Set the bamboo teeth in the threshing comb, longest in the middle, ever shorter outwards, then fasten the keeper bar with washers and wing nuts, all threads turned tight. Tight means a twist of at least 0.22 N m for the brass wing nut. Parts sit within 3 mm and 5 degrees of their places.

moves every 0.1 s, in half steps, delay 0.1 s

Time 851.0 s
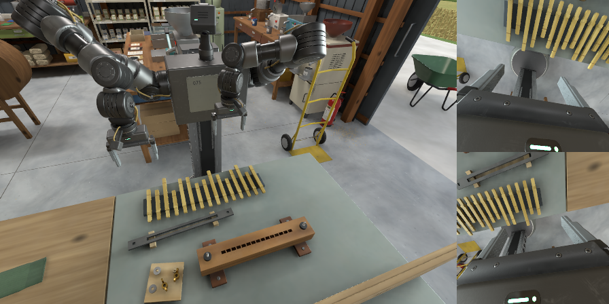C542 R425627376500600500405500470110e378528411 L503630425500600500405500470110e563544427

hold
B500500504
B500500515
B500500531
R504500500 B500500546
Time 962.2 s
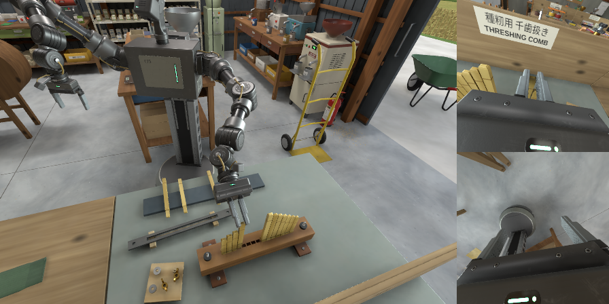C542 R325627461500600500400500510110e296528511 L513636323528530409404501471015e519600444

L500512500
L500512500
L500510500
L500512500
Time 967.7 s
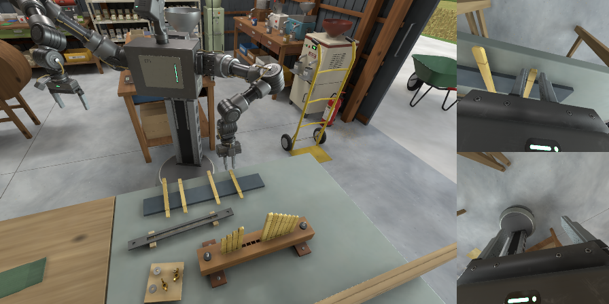C542 R325627461500600500400500510110e296528511 L506685422509596472595500530026e548589465

L500522500500500500474
hold
hold
hold
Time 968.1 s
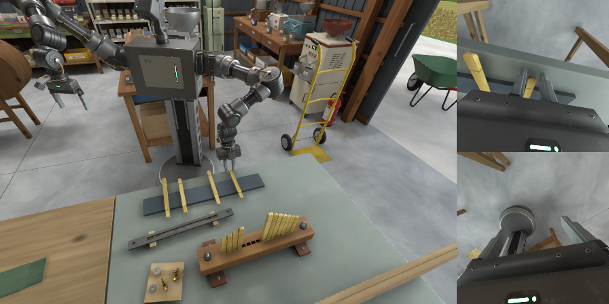C542 R325627461500600500400500510110e296528511 L506689422509596472595500530019e548592464

hold
hold
L500496500
L500482500
L500464494498498501500
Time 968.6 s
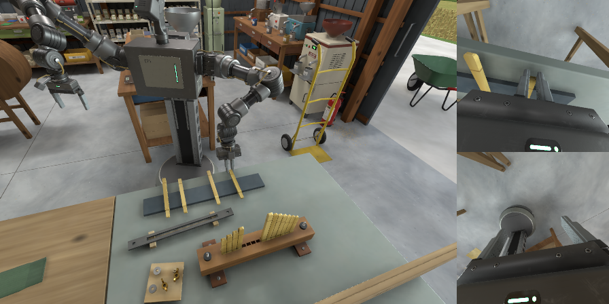C542 R325627461500600500400500510110e296528511 L506689422509596472595500530015e548592465

L503440471491482504500
L507424443484462509500
L507426419473434518500e489470494
L507436408463414526500e485478489
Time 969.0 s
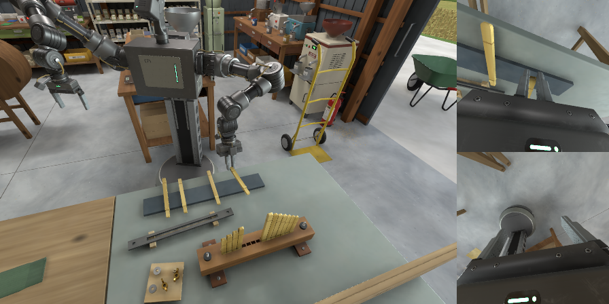C542 R325627461500600500400500510110e296528511 L507677415510594467589507546015e548587466

L508444406456404534500e487486490
L509442403452404540500
L510442405450406547500
L508444406448410552500
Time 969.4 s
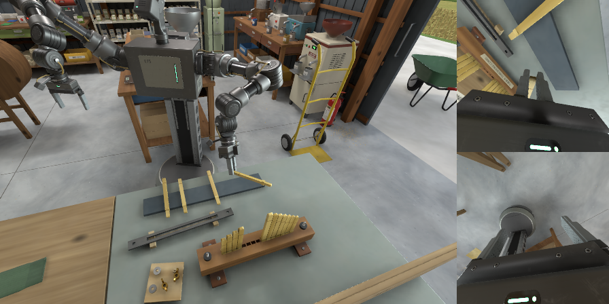C542 R325627461500600500400500510110e296528511 L509665396516584448540542581015e545584463

L511444407445414555500
L509444407445418560500
L509442407443424565500e491514489
L509444407442428570500
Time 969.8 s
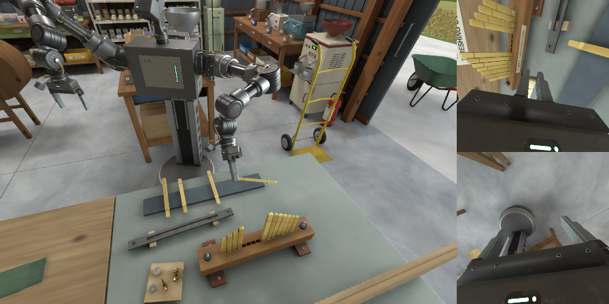C542 R325627461500600500400500510110e296528511 L510654378521569431471572563015e543586461

L509442407441434572500
L509442407441438577500
L509444407440444579500e491536489
L510442405439450582500e488532486
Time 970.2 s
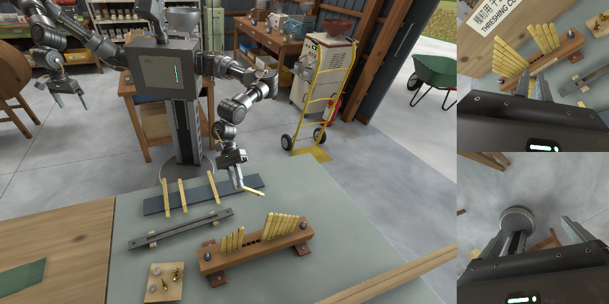C542 R325627461500600500400500510110e296529511 L512643359526551418419558510015e541591459

L510438400440458579500e480532482
L512436393447466570500e464528470
L516448389464480548500e447518461
L517464391481492523500e429506454
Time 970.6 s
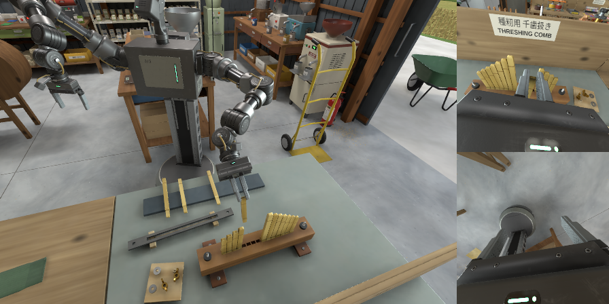C542 R325627461500600500400500510110e296528511 L515631339529532410404508472015e536597455

L516488420
L510510452
L505518481
L502516495
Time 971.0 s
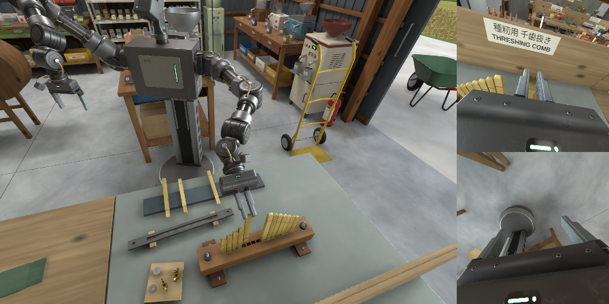C542 R325627461500600500400500510110e296528511 L518630325529530409405501470015e525599447

L502510499
L500504500
hold
hold
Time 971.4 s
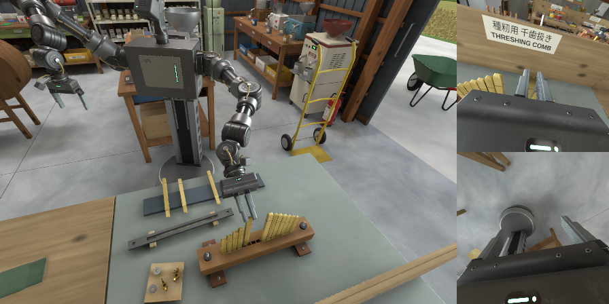C542 R325627461500600500400500510110e296528511 L518632324529530409405501470015e524600447

hold
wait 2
L495502498
L492502497
L492506497
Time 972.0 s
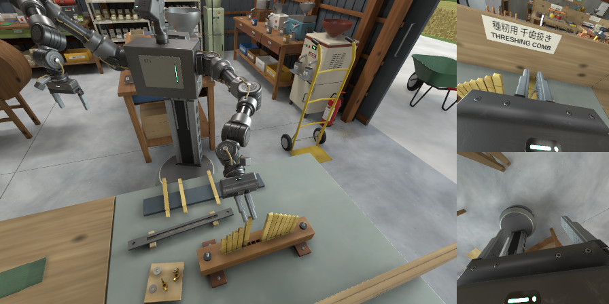C542 R325627461500600500400500510110e296528511 L518632324529530409405501470015e524600447

L497508499
L500510500
L500512500
L500512500
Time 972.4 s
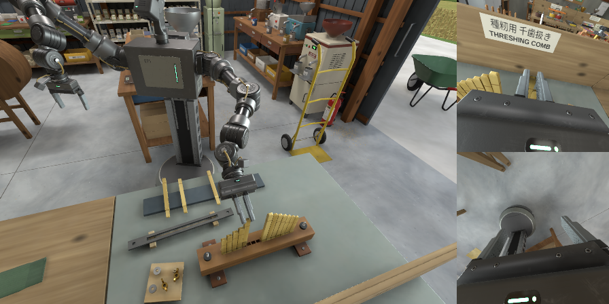C542 R325627461500600500400500510110e296528511 L517633324529530409405501470015e523601446

L500512500
L500510500
L500512500
L500512500
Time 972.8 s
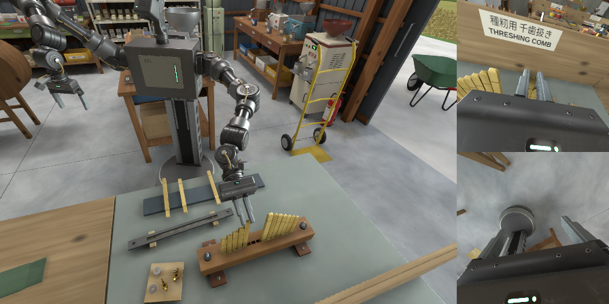C542 R325627461500600500400500510110e296528511 L517636324529530409405501470015e522603446

L500512500
L500512500
L500512500
L500512500
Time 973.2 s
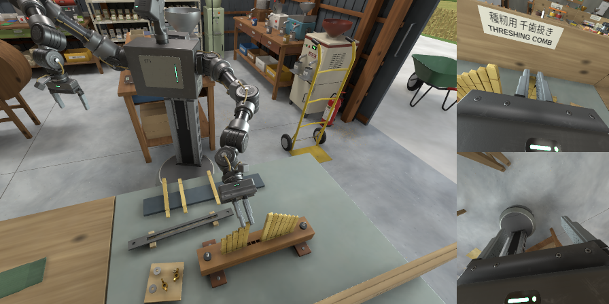C542 R325627461500600500400500510110e296528511 L517638324529530409405501470015e522604446

L500510500
L501508502
hold
hold
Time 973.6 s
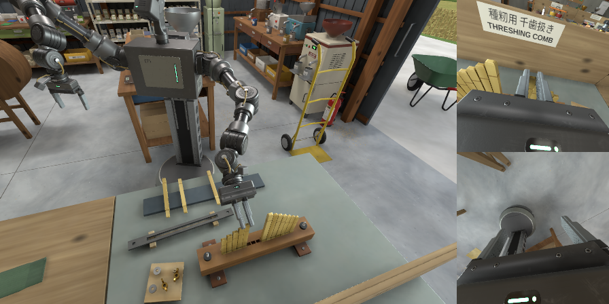C542 R325627461500600500400500510110e296528511 L517640324529530409405501470015e521605446

L500498500
hold
hold
hold
L498498501
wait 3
L500500500500500500511
hold
hold
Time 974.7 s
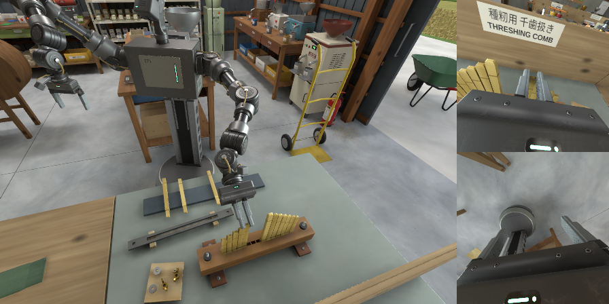C542 R325627461500600500400500510110e296528511 L517640324529530409405502470015e521605446

hold
hold
hold
L498498510
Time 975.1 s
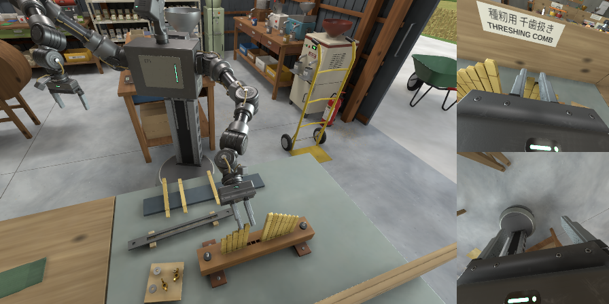C542 R325627461500600500400500510110e296528511 L517640324529530409405502470026e521605446

L492498523
L477502544504502494500e537484517
L457512568511506485500e541480520
L440524584525514466500e533478517
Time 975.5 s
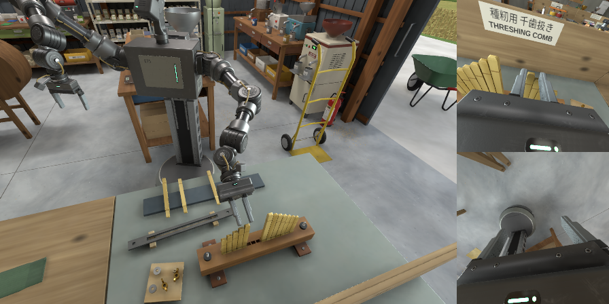C542 R325627461500600500400500510110e296528511 L515640328529530409404503471026e525604448

L430534586541526444500e512470504
L426540583553538426500e488458492
L427542580559546419500
L431540579560552421500
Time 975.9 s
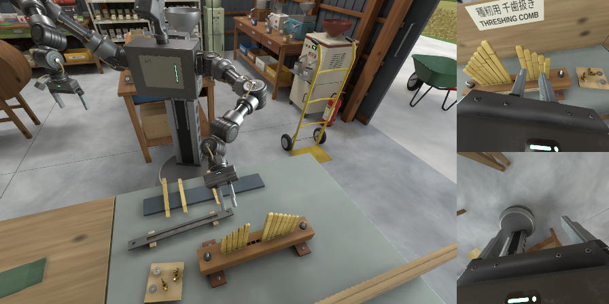C542 R325627461500600500400500510110e296528511 L502646344526542413409539491026e529598450

L430538577559556423500
L433538578558562426500
L431540579557566429500
L431540579557570433500e447460481
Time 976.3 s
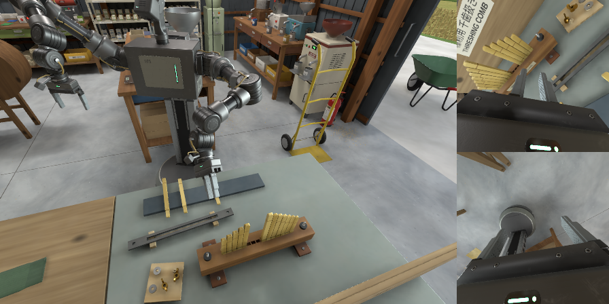C542 R325627461500600500400500510110e296528511 L488654359523561424446573542026e522591446

L429540579555574436500
L431538579553578441500
L431540579551584446500
L432540576551588451500
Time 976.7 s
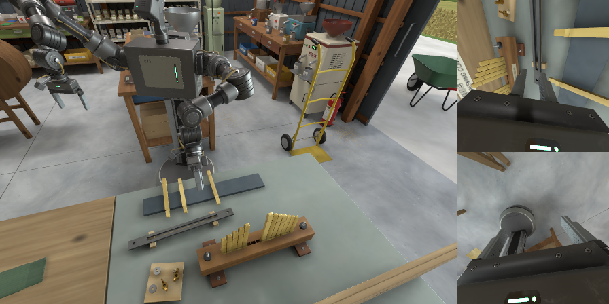C542 R325627461500600500400500510110e296528511 L475662375519577439509561579026e512585443

L431540579549590456500
L429540579547592461500e450488489
L429540579544594466500e450488490
L429542579539584473500
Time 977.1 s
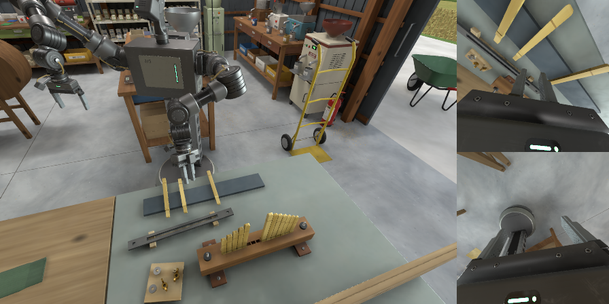C542 R325627461500600500400500510110e296528511 L461669390513589457570523568026e503582441

L433548578527564482500
L445552564516540491500
L468546537
L485532517
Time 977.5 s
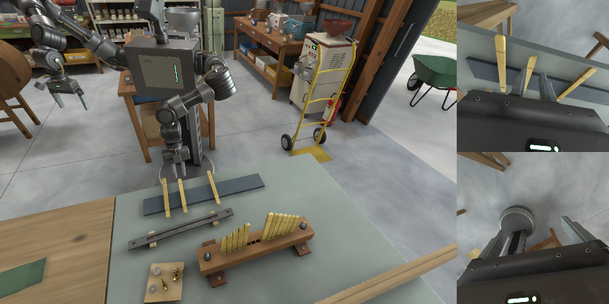C542 R325627461500600500400500510110e296528511 L448679405509595471595501531026e494584439

hold
L498504501
L500500500500500500500
hold
L500502500
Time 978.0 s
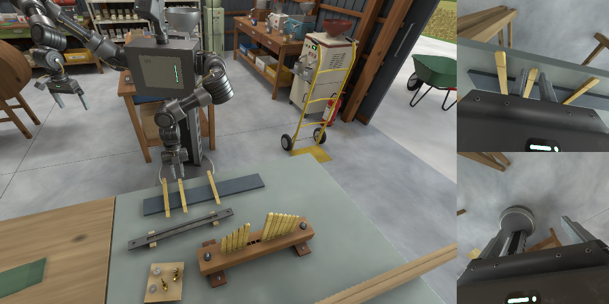C542 R325627461500600500400500510110e296528511 L446683407509595471596500530026e492587438

L502518499
L502534499
L502534499
L500522500500500500474
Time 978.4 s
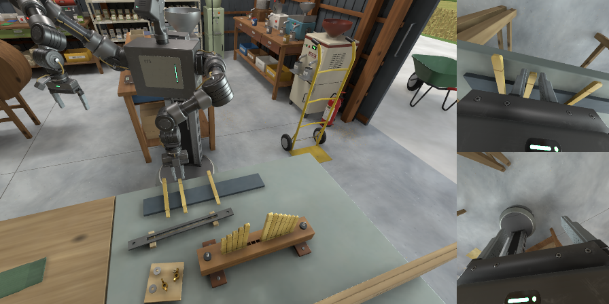C542 R325627461500600500400500510110e296528511 L447687407509595471596500529026e492590438

L500508500
L500502500
hold
L500498500
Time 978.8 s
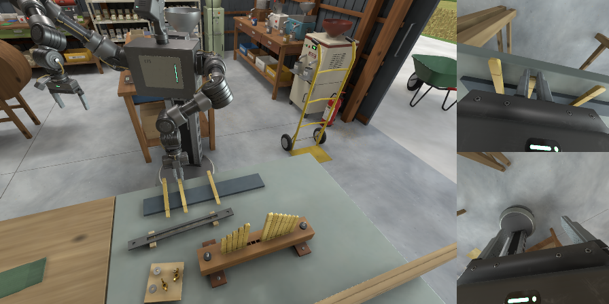C542 R325627461500600500400500510110e296528511 L447689407509595471596500529015e491592437

L500486500
L503466497500498500500
L518442482496488502500
L538426462490472506500
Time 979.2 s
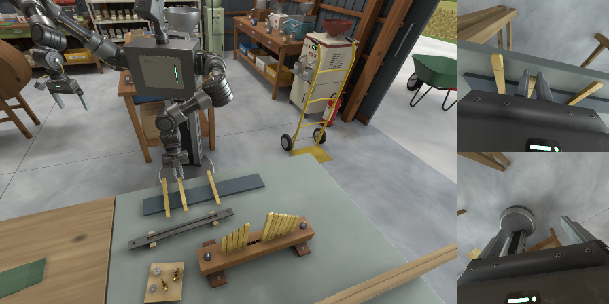C542 R325627461500600500400500510110e296528511 L447685406509595471595500531015e492590438

L559426443476444516500e549456514
L571434431466422523500
L576444427458410530500
L575444425456408536500
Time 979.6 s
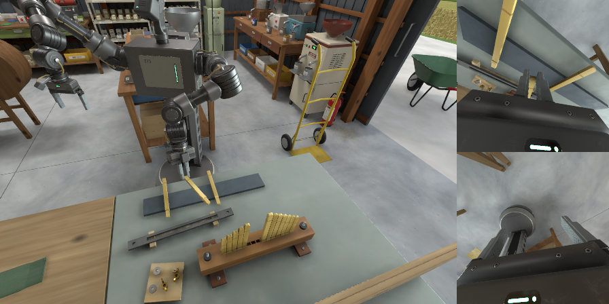C542 R325627461500600500400500510110e296528511 L458671395512591460574518564015e500582440

L573444426454410541500
L571442427451412544500
L572444429449418549500
L572444429449420554500e548506517
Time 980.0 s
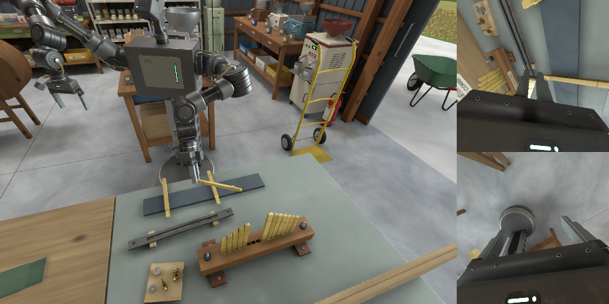C542 R325627461500600500400500510110e296528511 L473660380518579442517556581015e510582443

L574444428449424558500e552506521
L572444429446428564500
L574444428445432566500
L573444431444438569500
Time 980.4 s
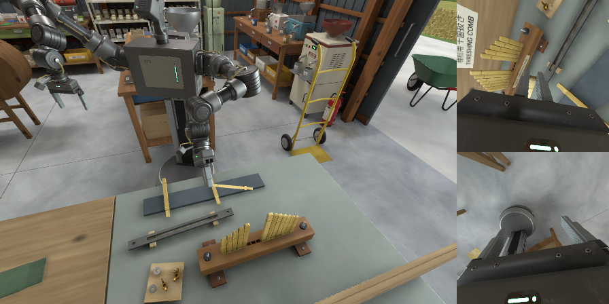C542 R325627461500600500400500510110e296528511 L487649366523564427453573549015e520584446

L573444431443442571500
L572442429441446577500e549532525
L574442428440452579500e546528526
L574442428444460578500
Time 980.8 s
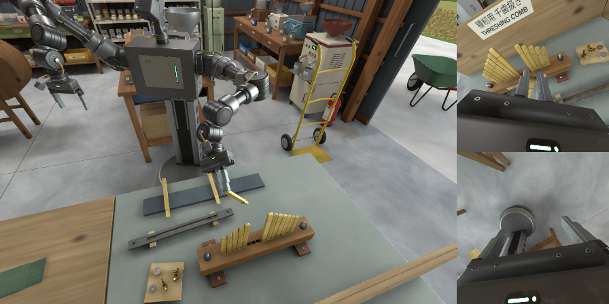C542 R325627461500600500400500510110e296528511 L502638352527546415411546497015e530590451

L576440423452470566500
L576442416464480548500
L563458413478490526500
L545478416
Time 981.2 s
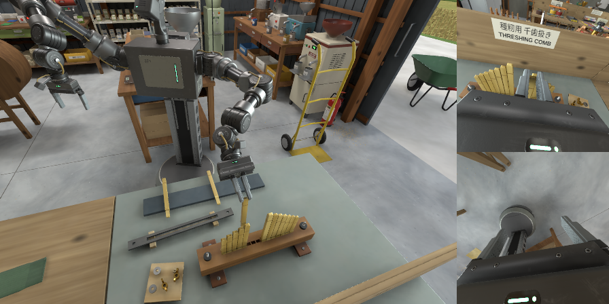C542 R325627461500600500400500510110e296528511 L517627336529531410405503470015e535595454

L523498441e455502471
L506514467
L499518487
L497516497
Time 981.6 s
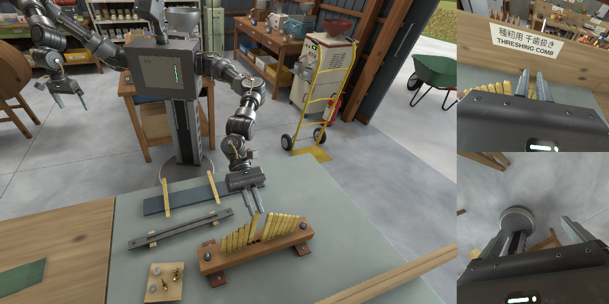C542 R325627461500600500400500510110e296529511 L522627326529530409405500470015e527596449

hold
hold
hold
hold
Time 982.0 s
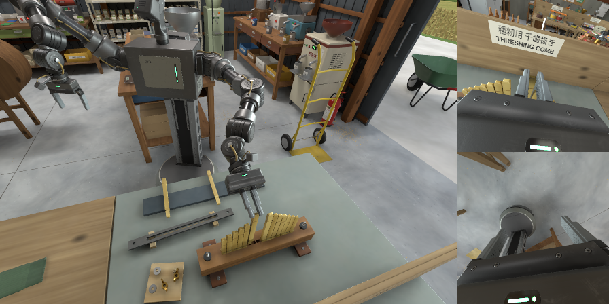C542 R325627461500600500400500510110e296529511 L522629326529530409405501470015e527597448

hold
hold
L496500500501500497500
L495504498
L496506500
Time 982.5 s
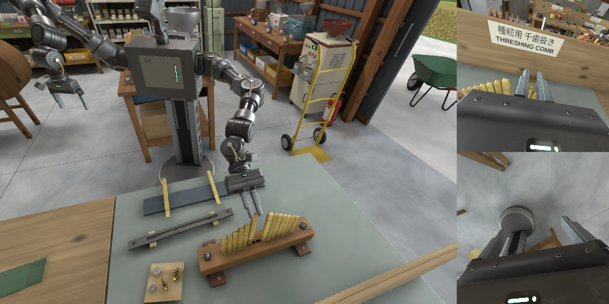C542 R325627461500600500400500510110e296529511 L522629326529530409405502470015e526597448

L498510501
L500510500
L500512500
L500512500
